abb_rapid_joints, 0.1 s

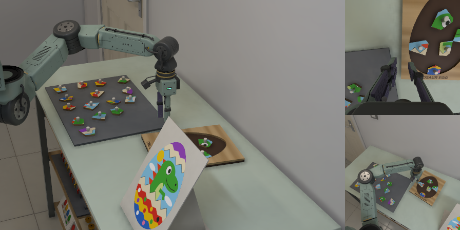R joints -47 108 89 95 -108 -90 -42, 752 -16 905, 0 0 -100, -10 -99 0, 28. Torso joints 610. Base. Camera 126 -1505 1766, 35 81 -47, 92 -39 2
MoveAbsJ [-47.4,108.0,88.6,94.8,-108.0,-89.6,-41.8], vmax, fine, tool0;
g_MoveTo 28.4;
Set_torso [610.4];
Set_base [0.0,0.0,0.0];

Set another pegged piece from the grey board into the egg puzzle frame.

MoveAbsJ [-55.7,106.4,85.7,100.1,-107.2,-91.4,-34.2], vmax, fine, tool0;
